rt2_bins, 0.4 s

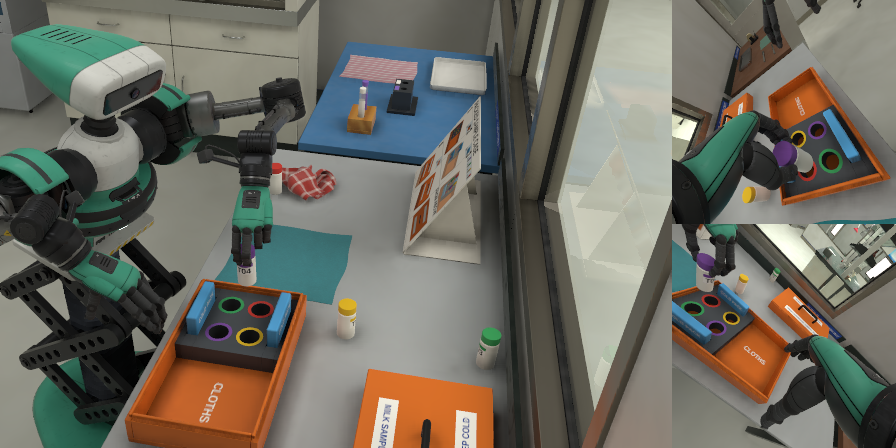R 439 -353 234, 1 1 -100, 91 41 1, 96, tips 15 -12 123, 21 106 124, 4 106 125, -13 107 122, -28 104 102. L 479 -56 190, 1 -1 -100, -43 90 -1, 30, tips 15 -22 124, 24 -66 126, 6 -67 125, -10 -42 56, -22 -42 51. Base. Camera 1121 -993 1014, -36 75 -55, 89 45 4

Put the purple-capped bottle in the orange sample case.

0 128 128 128 128 128 128 0 128 128 128 128 128 128 128 128 128 128 128 128 128 128 128 121 72 107 128 129 103 215 128 128 128 128 128 128 128 128 128 128 128 128 128 128 128 128 128 128
